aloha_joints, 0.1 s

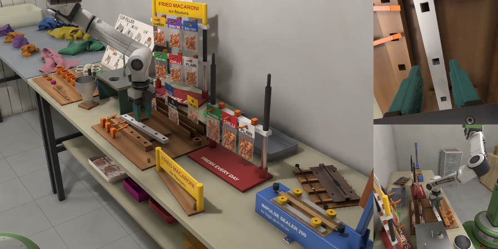R joints -84 71 129 103 -58 -59 41, 600 156 80, 0 0 -100, 97 24 0, 38. Torso joints 594. Base. Camera 41 -1386 882, 39 80 -46, 90 -44 -2
[-1.464, 1.236, 2.259, 1.793, -1.015, -1.033, 0.719, 0.40, 0.594, 0.000, 0.000, 0.000]

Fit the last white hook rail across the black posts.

[-1.462, 1.225, 2.265, 1.776, -1.009, -1.025, 0.724, 0.40, 0.594, 0.000, 0.000, 0.000]
